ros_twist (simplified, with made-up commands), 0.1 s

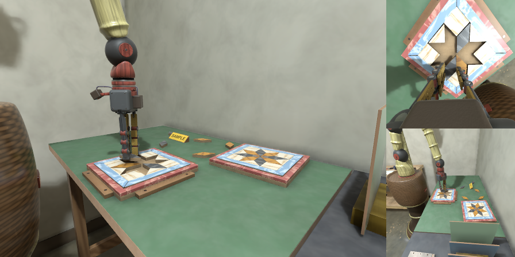R 418 -24 874, 0 0 -100, -64 -77 0, 31. Camera 206 -588 1059, 62 76 -20, 78 -63 0

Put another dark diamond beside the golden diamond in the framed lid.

twist: {linear: {x: 0.003, y: -0.001, z: -0.018}, angular: {x: 0.00, y: 0.00, z: -0.04}}
gripper: {position: 0.027}
